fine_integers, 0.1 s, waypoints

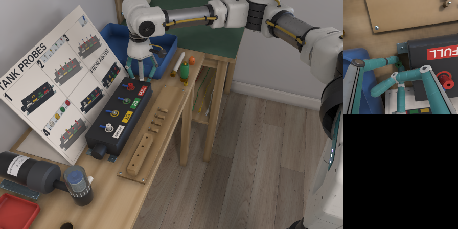R 647 -283 15, 0 0 -100, 50 87 0, 34, tips 0 -12 200, -39 -22 138, -11 8 201. Base. Camera 204 397 741, 29 -61 -73, -90 -44 1
64728,-28342,1518,-8140,-30328,-21,3404,0,-1174,19996,-3873,-2233,13775,-1145,771,20055,0,0,0

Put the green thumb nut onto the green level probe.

64747,-28285,2327,-8174,-30325,-26,1985,0,-712,19881,-3862,-2227,13821,-761,255,19859,3,51,0
